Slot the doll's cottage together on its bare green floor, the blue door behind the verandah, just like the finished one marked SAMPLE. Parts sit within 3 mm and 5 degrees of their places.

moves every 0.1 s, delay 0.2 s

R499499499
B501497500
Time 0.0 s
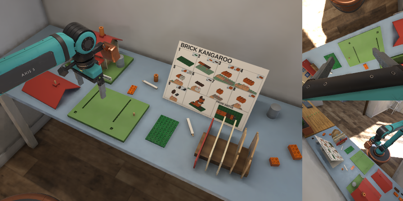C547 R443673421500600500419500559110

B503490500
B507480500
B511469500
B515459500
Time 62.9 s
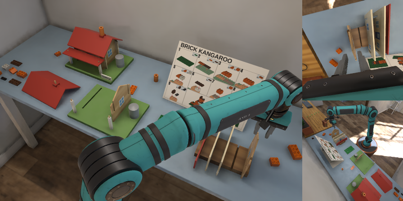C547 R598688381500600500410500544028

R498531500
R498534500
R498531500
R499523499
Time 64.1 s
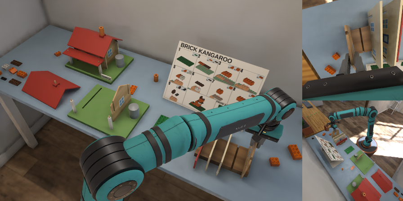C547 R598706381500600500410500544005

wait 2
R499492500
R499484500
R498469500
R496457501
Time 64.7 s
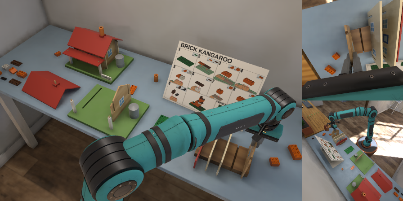C547 R598705381500600500410500544005

R487446505
R477440511
R466437517
R458437522
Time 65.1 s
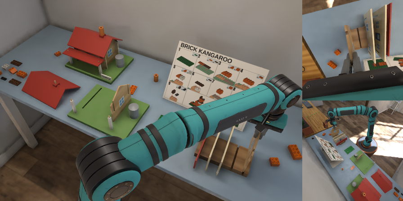C547 R596690382500600500410500544005

R453439524
R450441526
R447444527
R444448528
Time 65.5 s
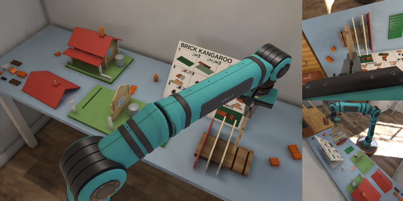C547 R581668390500600500410500544005

R441454530
R438459532500501500500
R435467534
R432472535
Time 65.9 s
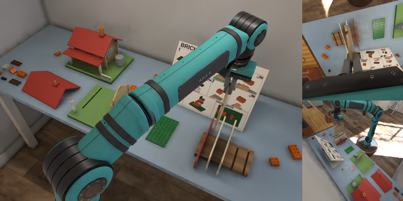C547 R561650400500600500410500544005

R430478536
R430482537
R429487537
R428491537501501501500
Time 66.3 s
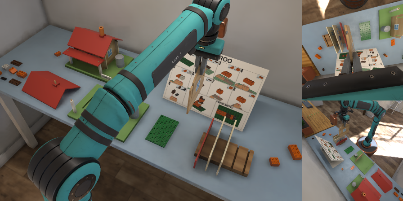C547 R537640412501600500410501544005

R428495536
R428499537
R429503537
R428506537
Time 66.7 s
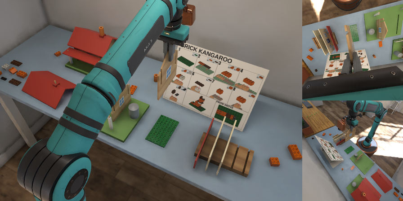C547 R512637425501600500411501545005

R429510537
R430514537
R431520536
R432525535
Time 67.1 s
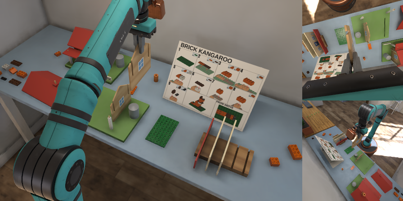C547 R486640438501600500411501545005

R434531533501501501500
R437536533
R441543531
R444549529
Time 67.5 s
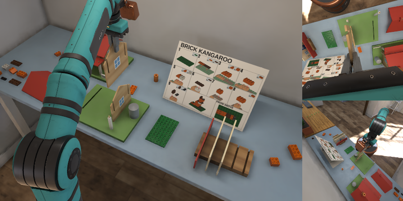C547 R462649451501600500411500546005

R448554527
R450557525
R454559523
R457558521
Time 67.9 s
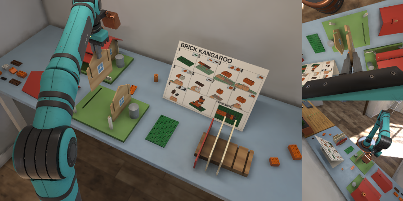C547 R442667461500600500411500546005

R465555518
R472551514
R483543508
R491536504500501500500
